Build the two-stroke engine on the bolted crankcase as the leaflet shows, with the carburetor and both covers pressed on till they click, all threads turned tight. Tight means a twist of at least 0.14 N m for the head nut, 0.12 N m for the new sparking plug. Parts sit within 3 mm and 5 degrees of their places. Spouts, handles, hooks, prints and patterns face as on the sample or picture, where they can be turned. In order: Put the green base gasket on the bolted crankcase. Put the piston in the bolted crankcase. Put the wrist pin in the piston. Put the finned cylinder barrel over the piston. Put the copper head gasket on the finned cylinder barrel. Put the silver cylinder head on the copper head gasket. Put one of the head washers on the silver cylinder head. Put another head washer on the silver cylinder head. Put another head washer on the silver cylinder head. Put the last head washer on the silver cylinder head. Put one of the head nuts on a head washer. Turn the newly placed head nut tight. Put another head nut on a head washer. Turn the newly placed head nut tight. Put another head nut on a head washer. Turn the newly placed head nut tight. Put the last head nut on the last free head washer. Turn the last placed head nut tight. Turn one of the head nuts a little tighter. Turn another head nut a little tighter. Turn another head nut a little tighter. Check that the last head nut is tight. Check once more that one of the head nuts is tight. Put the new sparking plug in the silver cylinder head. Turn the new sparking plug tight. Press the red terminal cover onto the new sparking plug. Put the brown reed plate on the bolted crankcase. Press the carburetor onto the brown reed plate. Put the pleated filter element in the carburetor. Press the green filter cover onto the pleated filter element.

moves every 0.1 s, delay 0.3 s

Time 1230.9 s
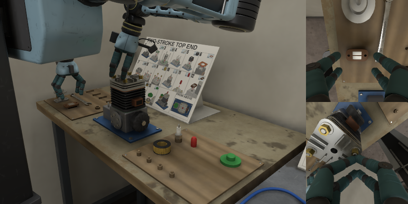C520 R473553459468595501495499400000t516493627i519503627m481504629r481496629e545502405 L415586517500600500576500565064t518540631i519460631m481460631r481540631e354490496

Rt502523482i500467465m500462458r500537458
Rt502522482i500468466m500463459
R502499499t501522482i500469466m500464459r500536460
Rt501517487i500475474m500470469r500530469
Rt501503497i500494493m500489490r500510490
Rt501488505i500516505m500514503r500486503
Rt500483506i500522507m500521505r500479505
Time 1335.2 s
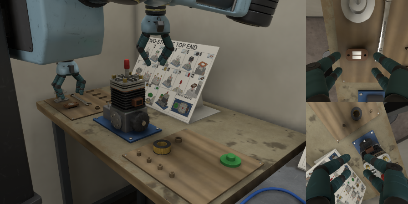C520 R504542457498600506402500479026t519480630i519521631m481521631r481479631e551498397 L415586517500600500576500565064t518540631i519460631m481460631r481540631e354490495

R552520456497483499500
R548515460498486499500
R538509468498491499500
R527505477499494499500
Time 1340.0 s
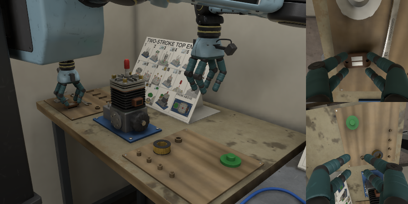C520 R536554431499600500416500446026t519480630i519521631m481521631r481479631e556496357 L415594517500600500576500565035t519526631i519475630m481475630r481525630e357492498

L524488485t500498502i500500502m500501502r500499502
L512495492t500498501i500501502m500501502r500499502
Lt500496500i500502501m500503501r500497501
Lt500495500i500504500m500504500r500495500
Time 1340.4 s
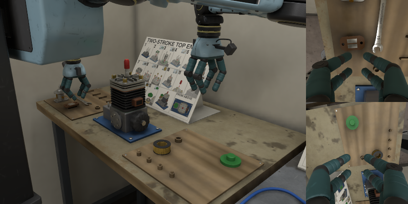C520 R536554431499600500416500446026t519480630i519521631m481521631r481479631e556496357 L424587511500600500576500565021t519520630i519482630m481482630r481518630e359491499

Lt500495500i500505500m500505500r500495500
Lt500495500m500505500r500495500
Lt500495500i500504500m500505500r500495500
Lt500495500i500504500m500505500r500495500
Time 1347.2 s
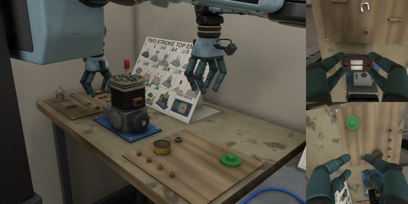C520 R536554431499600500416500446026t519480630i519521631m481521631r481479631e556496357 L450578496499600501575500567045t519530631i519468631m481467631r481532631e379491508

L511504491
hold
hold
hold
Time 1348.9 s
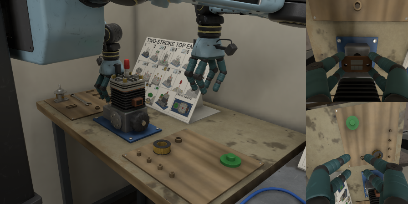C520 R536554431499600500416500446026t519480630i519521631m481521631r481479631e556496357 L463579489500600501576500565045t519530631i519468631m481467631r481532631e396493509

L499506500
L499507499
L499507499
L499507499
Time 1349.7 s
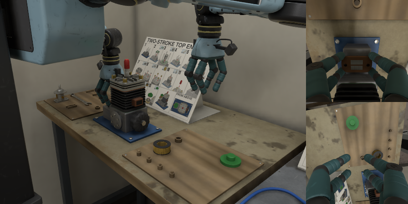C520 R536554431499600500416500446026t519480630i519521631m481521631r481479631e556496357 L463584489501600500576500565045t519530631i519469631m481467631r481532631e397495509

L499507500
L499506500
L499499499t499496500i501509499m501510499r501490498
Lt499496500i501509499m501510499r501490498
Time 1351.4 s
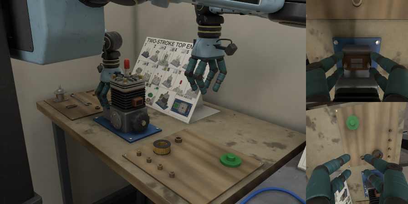C520 R536554431499600500416500446026t519480630i519521631m481521631r481479631e556496357 L463586489501600500576500564054t519535631i519465631m481463631r481535631e397497509

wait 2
L499497499t500501500i500499500m500499500r500501500
L499494499
L498488500
L496483502i500499500
L488482508
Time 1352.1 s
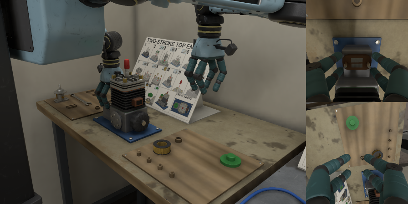C520 R536554431499600500416500446026t519480630i519521631m481521631r481479631e556496357 L463586489501600500576500564058t519537631i519463631m481462631r481537631e397497509

L477483516
L463487527
L451492536
L443496542
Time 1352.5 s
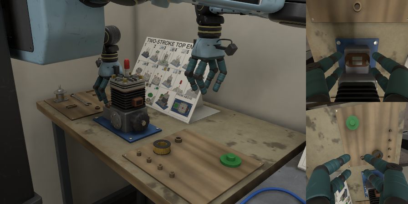C520 R536554431499600500416500446026t519480630i519521631m481521631r481479631e556496357 L461580491501600500576499565059t519538631i519462631m481462631r481538631e394494509

L440498545
L439499546501501501500e448493481
L439499546e453492479
L439499545
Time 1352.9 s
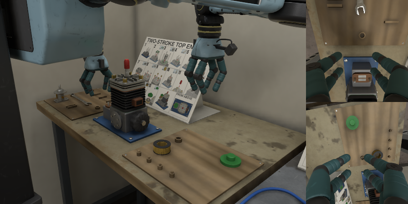C520 R536554431499600500416500446026t519480630i519521631m481521631r481479631e556496357 L445578503501600499576499564059t519538631i519462631m481462631r481538631e377491507

L439498545500501501500
L438498545
L439497545
L443497542
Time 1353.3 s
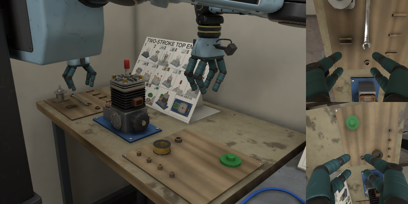C520 R536554431499600500416500446026t519480630i519521631m481521631r481479631e556496357 L424577519501600500577499564059t519538631i519462631m481462631r481538631e359489499

L449497538501500501500
L460498530
L472498521
L485499511
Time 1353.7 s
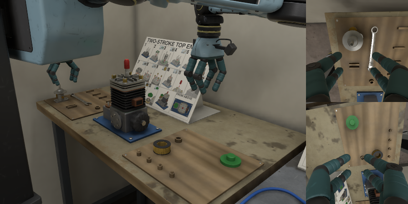C520 R536553431499600500416500446026t519480630i519521631m481521631r481479631e556496357 L403577534501600499578500563059t519538631i519462631m481462631r481538631e349489492

L493499504
hold
hold
hold
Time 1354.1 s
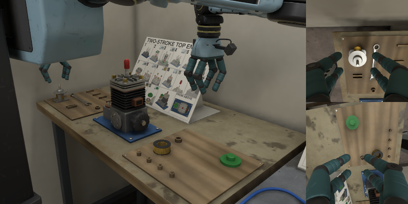C520 R536554431499600500416500446026t519480630i519521631m481521631r481479631e556496357 L394576541500600500578500563059t519538631i519462631m481462631r481538631e347489490

hold
hold
L501499498
L502499498
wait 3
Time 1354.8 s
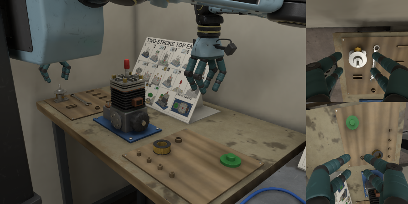C520 R536554431499600500416500446026t519480630i519521631m481521631r481479631e556496357 L394576541500600500577500563059t519538631i519462631m481462631r481538631e347489489

L502499496
L505500493
L508504489
L509509488
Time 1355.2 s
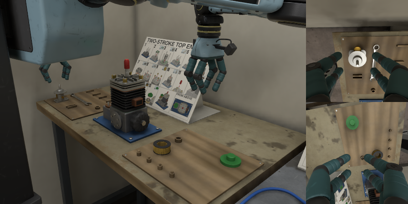C520 R536554431499600500416500446026t519480630i519521631m481521631r481479631e556496357 L394576541500600500577500563059t519538631i519462631m481462631r481538631e347489490

L507519491
L504527495
L501529498
L500525499
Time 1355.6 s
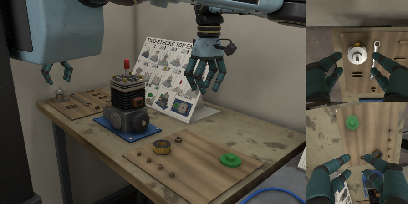C520 R536553431499600500416500446026t519480630i519521631m481521631r481479631e556496357 L397578538500600500578500563059t519538631i519462631m481462631r481538631e347489490

L500517499
L500510498
L500505498
hold
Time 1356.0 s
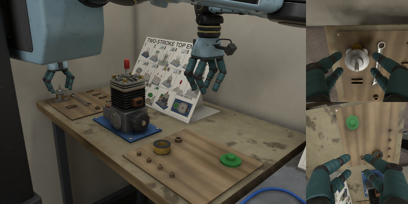C520 R536554431499600500416500446026t519480630i519521631m481521631r481479631e556496357 L398588537500600500577500563059t519538631i519462631m481462631r481538631e351491493

hold
hold
Lt500495500i500505500m500505500r500495500
hold
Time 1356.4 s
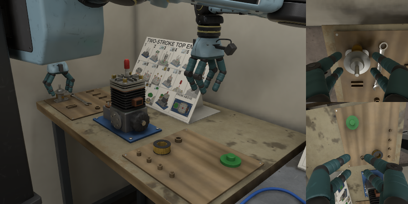C520 R536554431499600500416500446026t519480630i519521631m481521631r481479631e556496357 L398590537500600500577500563059t519538631i519462631m481462631r481538631e352491494

Lt500495500i500505500m500505500r500495500
Lt500495500i500505500m500505500r500495500
Lt500495500i500505500m500505500r500495500
Lt500495500i500505500m500505500r500495500
Lt500495500i500505500m500505500r500495500
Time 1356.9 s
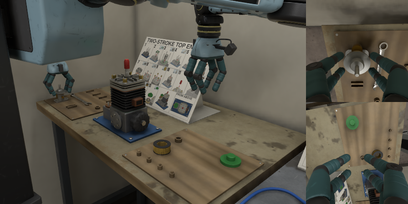C520 R536554431499600500416500446026t519480630i519521631m481521631r481479631e556496357 L398590537500600500577500563049t519532631i519467631m481466631r481533631e352491494

Lt500501500i500501500m500505500r500494500
Lt500496499i500506499m500506499r500494499
Lt500488497i500519495m500518495r500482495
Lt500479493i500530489m500529489r500471488
Lm500529489r500471489
Lt500486496i500523493m500522493r500478493
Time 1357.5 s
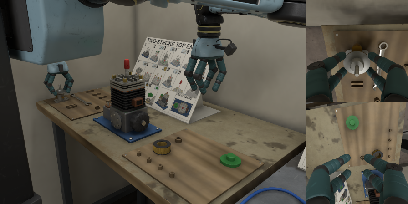C520 R536554431499600500416500446026t519480630i519521631m481521631r481479631e556496357 L398590537500600500577500563042t519529631i519471631m481471631r481528632e352491494

hold
Lr500478493
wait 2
L499496499
L500492499
L501487498
L505483495
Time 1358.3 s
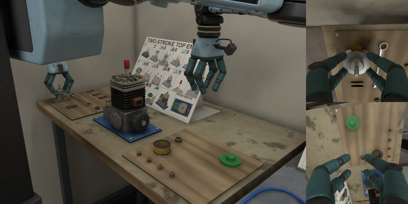C520 R536554431499600500416500446026t519480630i519521631m481521631r481479631e556496357 L398590537500600500577500563037t519526630i519472631m481473631r481526631e352491494

L515481487
L527480479t499484496i500527491m500526491r500475491
L539482469t499482495i500530489m500529489r500472489
L548484463500499500500t499480494i500532487m500532487r500469487e513496512
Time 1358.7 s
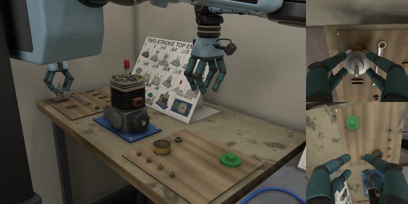C520 R536554431499600500416500446026t519480630i519521631m481521631r481479631e556496357 L398587537500600500577500563037t520526630i519472631m481473631r481526631e350491493

L554485459
L555486458
L555486456
L555486457
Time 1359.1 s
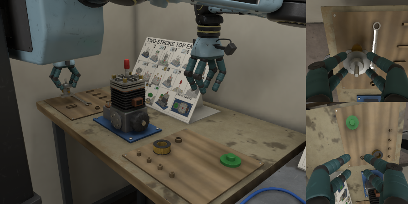C520 R536553431499600500416500446026t519480630i519521631m481521631r481479631e556496357 L410581528500600500577500563037t519526630i519473631m481473631r481526631e351490494

L555485457499499500500e542497522
L555485457e546497521
L554485457e552496519
L553486457
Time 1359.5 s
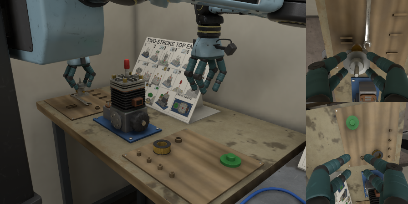C520 R536554431499600500416500446026t519480630i519521631m481521631r481479631e556496357 L429576514499600500577500564037t519526630i519473631m481473631r481526631e361489500

L550487460500500499500
L545489464
L535492471
L525495479
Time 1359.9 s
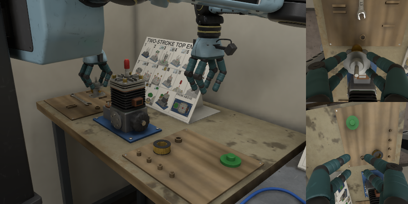C520 R536554431499600500416500446026t519480630i519521631m481521631r481479631e556496357 L448572500499600500576501565037t519526630i519473631m481473631r481526631e378488507

L513498488
L505499495
hold
hold
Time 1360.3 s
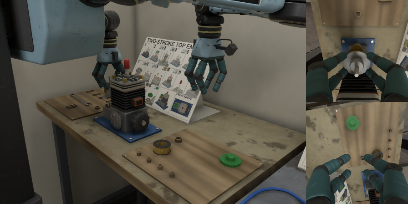C520 R536554431499600500416500446026t519480630i519521631m481521631r481479631e556496357 L462569490499600500576500565037t519526630i519473631m481473631r481526631e392489509

hold
hold
L499499500
L498499500
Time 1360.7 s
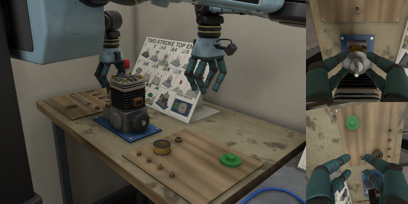C520 R536554431499600500416500446026t519480630i519521631m481521631r481479631e556496357 L463569489500600500576500565037t519526630i519473631m481473631r481526631e394489509

hold
hold
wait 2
L499500500
L500502500500500501500
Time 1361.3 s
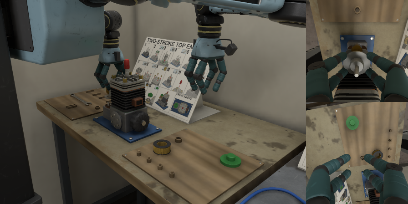C520 R536554431499600500416500446026t519480630i519521631m481521631r481479631e556496357 L463569489500600500576500565037t519526630i519473631m481473631r481526631e394489509

L500504499500501501500i501532487m501532487r501469488
L500505499
L499506499i501532487m501532487r501469488
L499506499i501532487m501532487r501469488
L499506499i501532487m501532487r501469488
L499506499i501532487m501532487r501469488
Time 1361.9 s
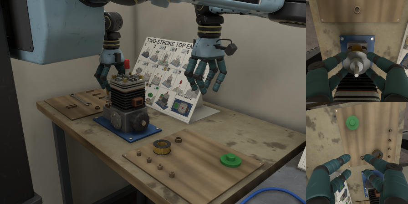C520 R536554431499600500416500446026t519480630i519521631m481521631r481479631e556496357 L463570489499600500577501564037t519526630i519473631m481473631r481526631e395490509

L499506500501500500500i501532487m501532487r501469488
L499506500i501532487m501532487r501469488
L499507499i501532487m501532487r501469488
L499507499i501532487m501532487r501469488
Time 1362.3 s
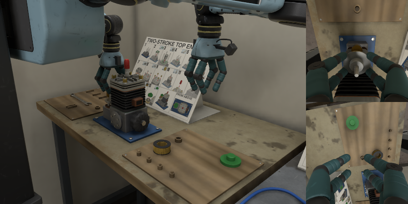C520 R536554431499600500416500446026t519480630i519521631m481521631r481479631e556496357 L463573489499600500577501564037t519526630i519473631m481473631r481526631e395491509

L499505499i501532486m501532487r501469487
L499504500i501532486m501532487r501469487
L499503500i501532487m501532487r501469488e503499500
L499499499i501532487m501532487r501469488e501500500
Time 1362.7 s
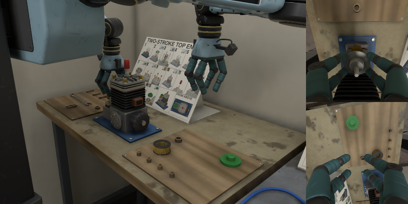C520 R536554431499600500416500446026t519480630i519521631m481521631r481479631e556496357 L464575489499600501577501564037t519526630i519473631m481473631r481526631e396492509

Li501532487m501532487r501469488
Li501532487m501531487r501469488
Li501532487m501531487r501469488
Li501532487m501532487r501469488
